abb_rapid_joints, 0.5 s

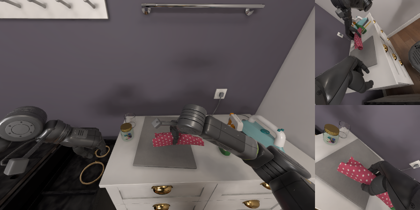R joints 76 26 -58 116 46 -106 65, 470 -58 365, 0 0 -100, 100 9 0, 25, tips 18 32 125, 21 72 126, 4 71 125, -13 68 122, -28 75 109. L joints 65 78 -42 128 103 -71 -25, 368 251 384, 16 6 -99, -35 94 0, 13, tips 14 -27 124, 15 -66 125, 6 -43 74, -10 -40 66, -22 -39 59. Torso joints 257. Base. Camera 121 5 744, 87 4 -49, 4 -100 0
T_ROB_R: MoveAbsJ [75.7,25.5,-58.4,116.1,46.3,-106.0,64.7], vmax, fine, tool0;
T_ROB_R: g_MoveTo 25.2;
T_ROB_R: Set_thumb [18.2,31.6,125.2];
T_ROB_R: Set_index [20.9,72.2,125.5];
T_ROB_R: Set_middle [3.8,71.3,125.1];
T_ROB_R: Set_ring [-12.9,68.2,121.7];
T_ROB_R: Set_little [-27.7,74.9,109.4];
T_ROB_L: MoveAbsJ [65.1,78.2,-42.4,127.6,102.9,-70.9,-24.9], vmax, fine, tool0;
T_ROB_L: g_MoveTo 12.7;
T_ROB_L: Set_thumb [14.4,-27.2,124.2];
T_ROB_L: Set_index [15.2,-66.4,125.1];
T_ROB_L: Set_middle [6.2,-43.3,74.2];
T_ROB_L: Set_ring [-9.6,-40.2,65.9];
T_ROB_L: Set_little [-21.6,-39.1,59.5];
Set_torso [256.7];
Set_base [0.0,0.0,0.0];

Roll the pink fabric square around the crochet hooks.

T_ROB_R: g_MoveTo 23.9;
T_ROB_R: Set_thumb [18.1,33.0,124.8];
T_ROB_R: Set_index [21.0,71.7,125.3];
T_ROB_R: Set_middle [3.8,70.9,125.8];
T_ROB_R: Set_ring [-12.9,67.1,121.7];
T_ROB_R: Set_little [-27.1,75.5,109.7];
T_ROB_L: MoveAbsJ [65.1,78.1,-42.4,127.6,102.8,-71.0,-24.9], vmax, fine, tool0;
T_ROB_L: g_MoveTo 13.1;
T_ROB_L: Set_thumb [14.5,-27.1,124.3];
T_ROB_L: Set_index [14.9,-66.8,125.0];
T_ROB_L: Set_middle [6.1,-43.6,73.8];
T_ROB_L: Set_ring [-9.6,-40.2,65.2];
T_ROB_L: Set_little [-21.4,-39.2,58.8];
Set_base [-21.6,-1.3,0.2];
